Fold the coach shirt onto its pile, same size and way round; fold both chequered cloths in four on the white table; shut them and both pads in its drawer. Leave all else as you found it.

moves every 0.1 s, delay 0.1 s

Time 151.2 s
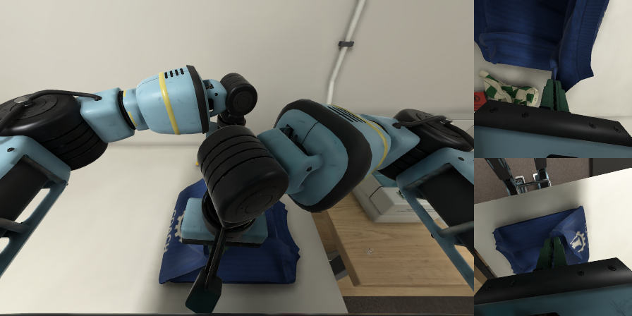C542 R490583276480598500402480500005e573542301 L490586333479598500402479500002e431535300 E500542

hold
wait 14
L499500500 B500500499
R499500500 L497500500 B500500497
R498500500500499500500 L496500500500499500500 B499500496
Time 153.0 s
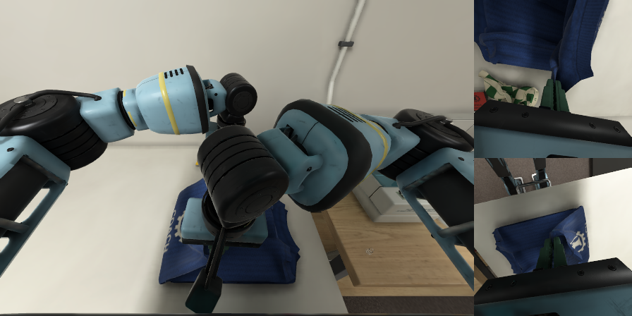C542 R490583276480598500402480500005e572542301 L489586333479598500402479500002e430535300 E500542

R497500500500498500500 L495500500500498500500 B499500494
R496500500500498500500 L493500500500498500500 B499501492
R496500500500498500500 L492500500500498500500 B499501490
R495500501500498500500 L490500501500498500500 B499501489
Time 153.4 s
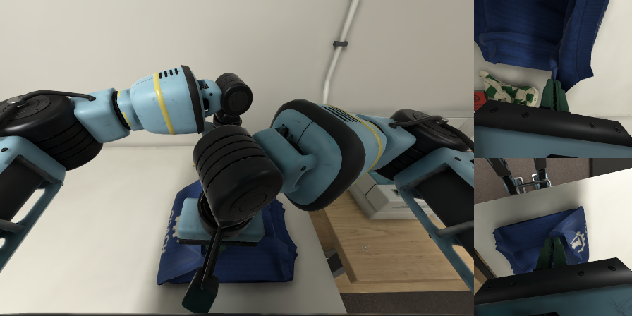C542 R489583276480598500402480497005e571542301 L487586333480598499402480497002e428535300 E500542

R494500501500498500500 L489500500500497500500 B499501487
R494500501500497500500 L489500500500497500500 B498501486
R493500500500496500500 L487500500500497500500 B498501484
R493499499500497500500 L486499500500497500500 B498501483
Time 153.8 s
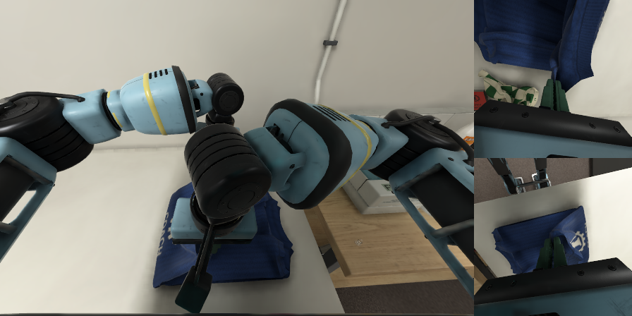C542 R486583276480598499402480494005e569542302 L482586333480598499402480493002e424535299 E500542

R492500500500497500500 L485500499500496500500 B498501482
R492500501500496500500 L484500499500496501500 B497501481
R491500500500496500500 L484500499500496501500 B497501480
R491499499500495500500 L483500499500496500500 B497501479
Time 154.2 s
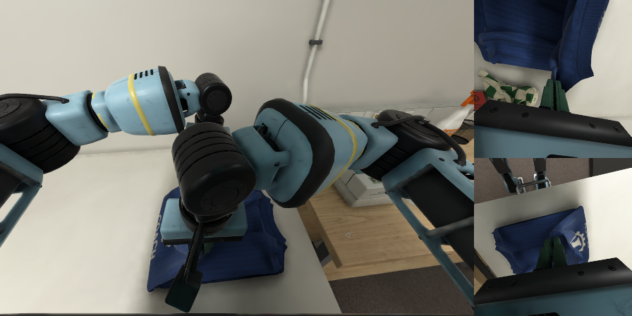C542 R483583276480598498403480489005e565542302 L476586333479598498403479488002e418536298 E500542

R491500500500495500500 L481500498500496500500 B498501478
R490500500500495500500 L481500498500495500500e484498495 B498502477
R490500500500496500500 L481500498500495500500e483498494 B497502476
R490500499500496500500 L480500497499495500500e482498493 B497502476
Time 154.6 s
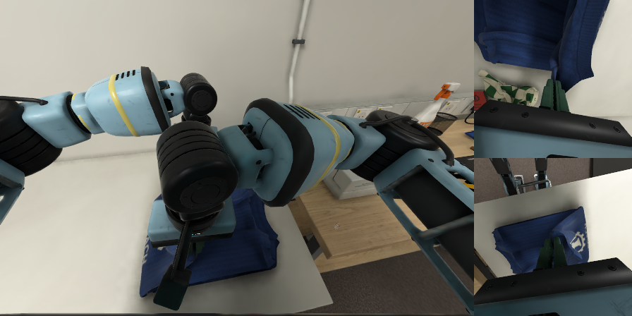C542 R479583276480598497404480482005e561543302 L468586333480598496404479481002e411536296 E500542

R490500498500495500500 L480500496499495500500 B497501475
R490500499500495500500 L481499496500495500500 B497501475
R490500499500495500500 L480500496500495500500 B497501475
R489500498500495500500 L480500496500495500500 B497502476
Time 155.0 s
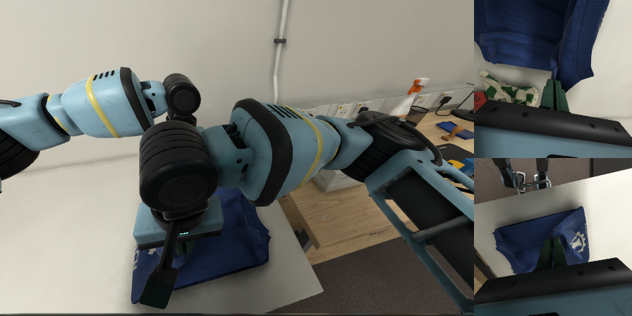C542 R474583276481598495406480474005e556543301 L458586331480598494406480474002e402536293 E500542

R489500497500495500500 L480500495500495500500 B497502476
R490500498500495500500 L480500495500495500500 B497502476
R491500498500495500500 L481500495500495500500 B497501476
R491500498500495501500 L482500494500496501500 B497501476
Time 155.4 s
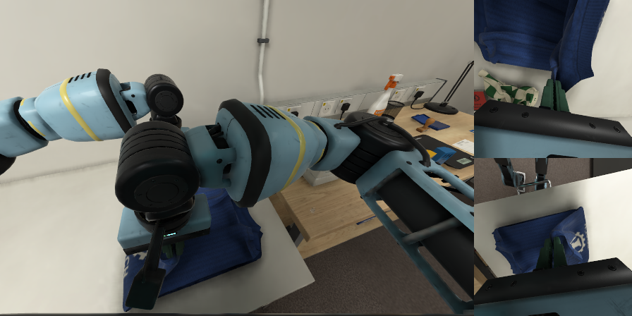C542 R469583275481598494408480467005e552543301 L450586329481598493408480467002e395536289 E500542

R491500498500496501500 L482500494499496501500 B497501477
R491500498500496500500 L483500494499496500500 B497502478
R491500497500496500500 L484500494500495500500 B498502479
R491500497500496500500 L484500494500496500500 B498501480
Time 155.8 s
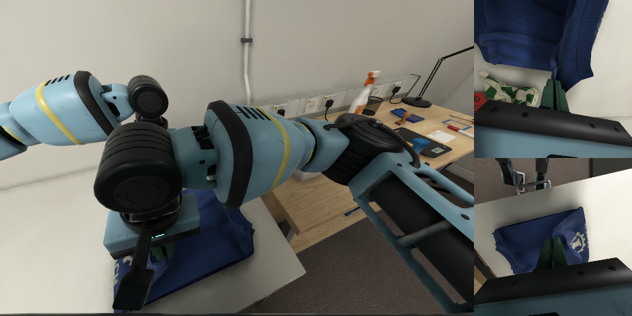C542 R466583274481598493410480462005e548543301 L443586327481598492410480462002e390537286 E500542

R492500498500496500500 L486500495500496500500 B498501481
R494500498500496500500 L487500495500496500500e490497492 B498501482
R494500497500497500500 L488500495500497500500 B498501483
R494499498500497500500 L488499495500497500500 B498501485
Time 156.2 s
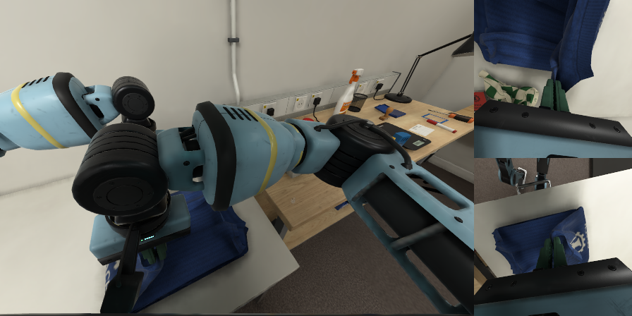C542 R462583273482598491412480456005e544543300 L437586324482598491412480456002e385536282 E500542

R495499498500497500500 L490499495500497500500 B498501487
R495500498500498500500 L491500496500498500500 B498501488
R496500498500498500500 L492501496500498500500 B499500489
R496500499500498500500 L493500497 B499500491
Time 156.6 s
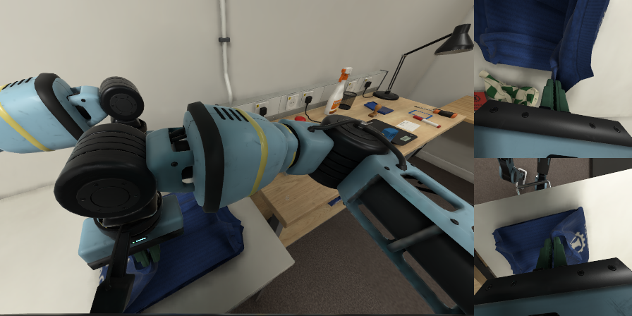C542 R460583272482598491414480454005e542543299 L433586322482598490414480453002e382537279 E500542

L495500498500499501500 B499501493
R498500499500499500500 L496500498500499501500 B499501495
L497500498500499500500 B500500496
hold
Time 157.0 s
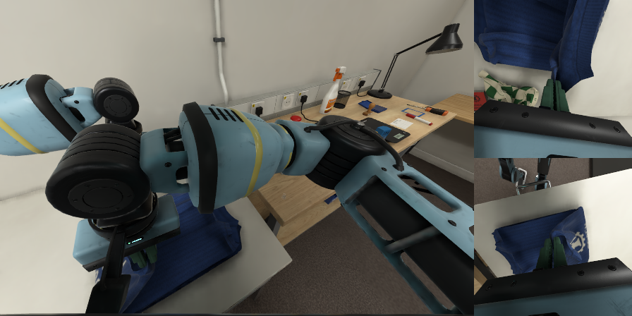C542 R459583271482598491415480452005e541543299 L431586321482598490415480451002e380537278 E500542

hold
hold
hold
hold
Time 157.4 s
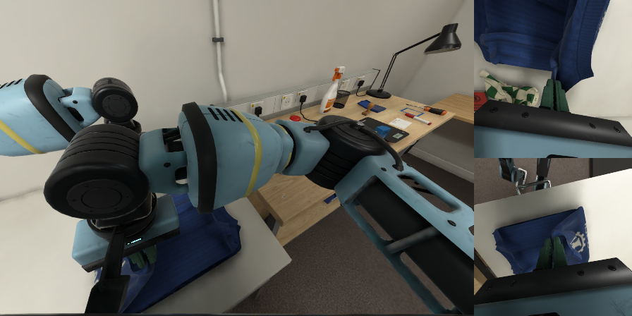C542 R459583271482598491415480452005e541543299 L431586321482598490415480451002e380537278 E500542

R500500500
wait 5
R502502501499500501500 L502502501500500501500
R504504502499500502500 L504503502499500502500
R507507504498500503500 L506506504498500503500
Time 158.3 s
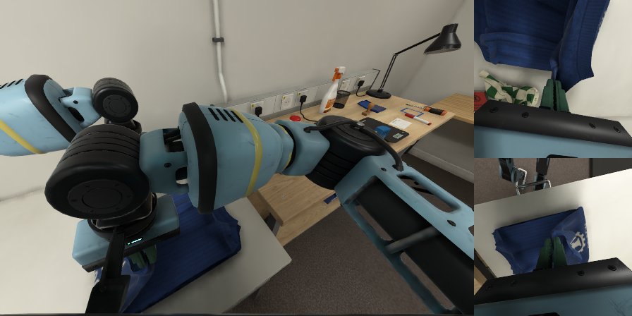C542 R460584272481598490415479452005e543544299 L431587321482598490415479452002e381537279 E500542

R509509505497500504500 L508507505498500503500e512496510
R511511507497500505500 L510509506498500504500e515492511
R513512507496499506500 L511509507497500505500e519494514
R514512507496499507500 L512510507497500505500e519498514
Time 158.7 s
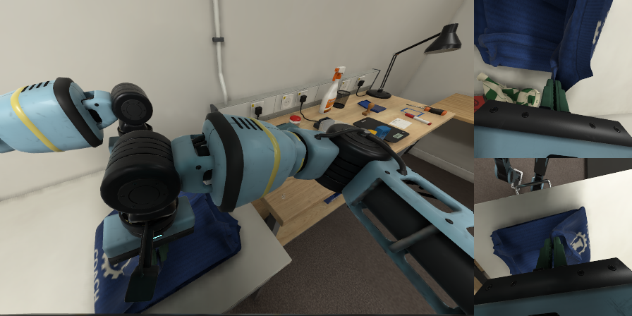C542 R464588274475596486417471453005e552551301 L435590324476596487416473452002e388535284 E500542

R514513508496500507500 L512512507497500505500e520499514
R513512508496500506500 L512510507497500505500e522494513
R513513507496499506500 L511510507497500505500e523496513
R513513507496499507500 L511511507497500506500e523501513
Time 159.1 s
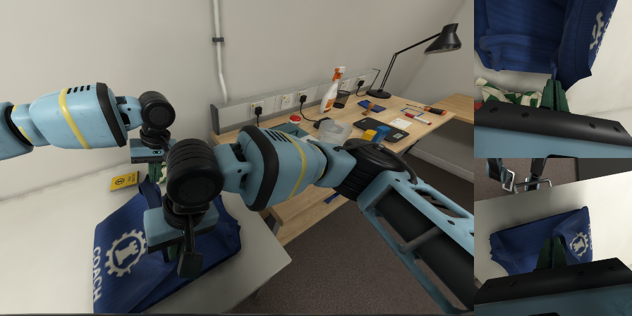C542 R469593277467592481420462454005e561557301 L439594326470594482419465454003e394534288 E500542

R513513508496500507500 L512512507497500506500e524504513
R513514508495500506500 L512512507497500505500e525501512
R512513507496500506500 L511512507497500505500e525498510
R512514506496500507500 L511513506497500505500e525502510
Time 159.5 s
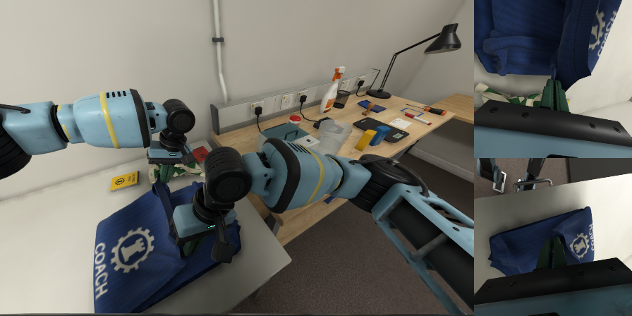C542 R475599281457587475425450457005e575568299 L445600329462590478422456455003e407535295 E500542

R512514507496500507500 L511513507498500505500e525506510
R512513507496500507500 L511513507498500506500
R512513507496500507500 L511513506497500506500
R512514507496500507500 L511513506497500505500
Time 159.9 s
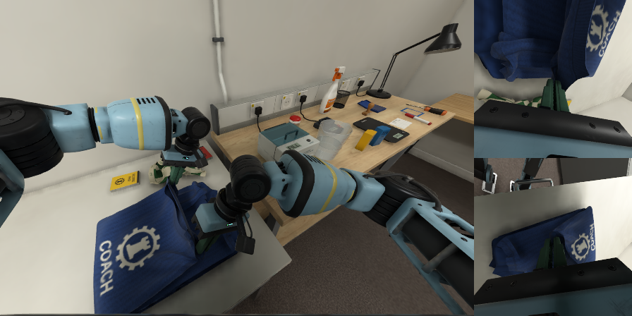C542 R481605284448580470431440460005e585576294 L450605332455585474426448457003e418538299 E500542

R512514507496500507500 L511513507497500505500
R510512506496500506500 L510511506497500505500
R509510505496500505500 L508510505498500504500
R507507504498500504500 L506507504499501503500
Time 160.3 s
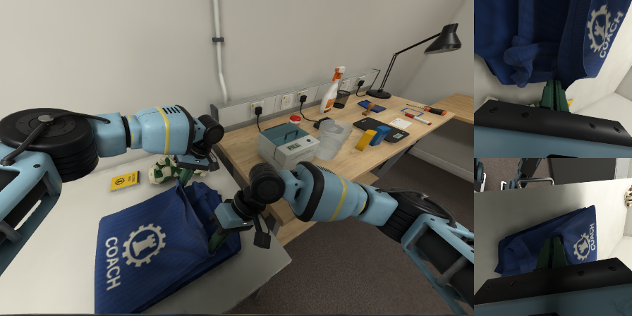C542 R485610286442574467436433463005e591581290 L454610334450581470430441459003e427542301 E500542

R505505503499500503500 L504505503499501502500
R502503501499500501500 L502502501
hold
hold
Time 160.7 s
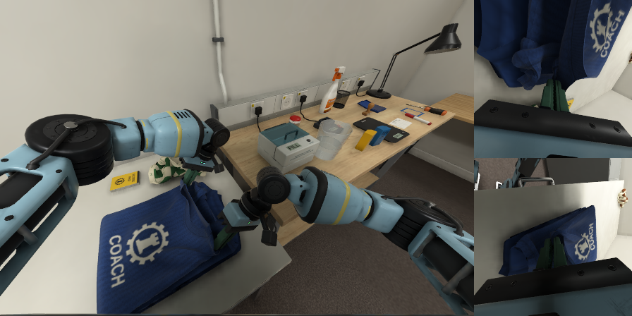C542 R487613288439571465439429465005e594583287 L456612336447579470431439461003e431545301 E500542

R500500500
hold
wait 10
R502501501500500501500 L502501501500500501500
R503501502499500502500 L503501502
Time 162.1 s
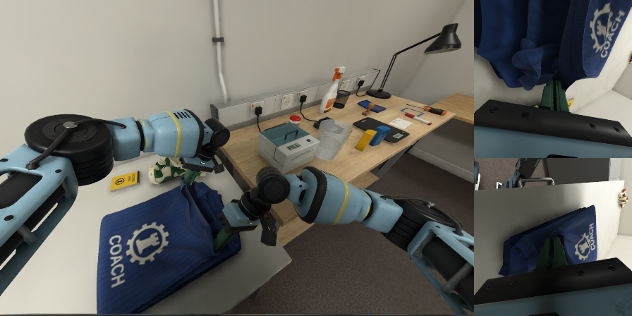C542 R487613288439571465439429465005e594583287 L456612336447579470431439461003e431545301 E500542

R505502502498500502500 L505502503499500502500
R507503502498500503500 L506503504
R508503503498500504500 L508504505499500502500
R509504504497500505500 L509503506499500502500
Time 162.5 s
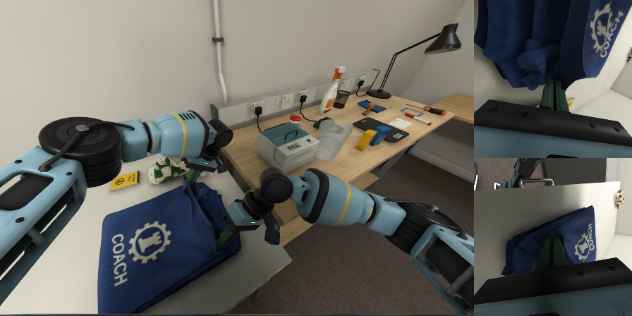C542 R489614288437568463441427466005e597585285 L458613337446578469432437461003e435546302 E500542

R510504504497500505500 L509503506498500503500
R510504505497500505500 L509504506
R508503504497499505500 L508504505499500502500
R507503503498499504500 L507503504500500502500
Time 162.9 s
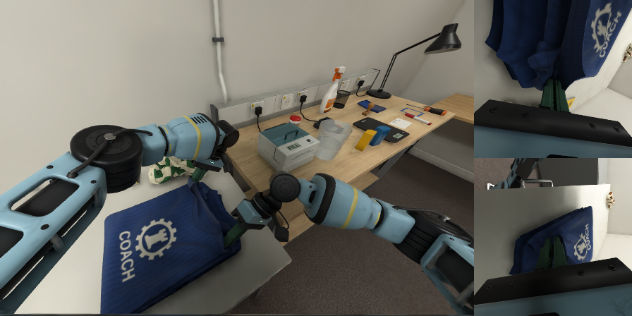C542 R493615290432562461447421469005e601588281 L461614339443576467435434462003e444550301 E500542

R505503502499500502500 L505502503500500502500
R504502502499500502500 L504501502
R502501501499500501500
L501501500499500500500
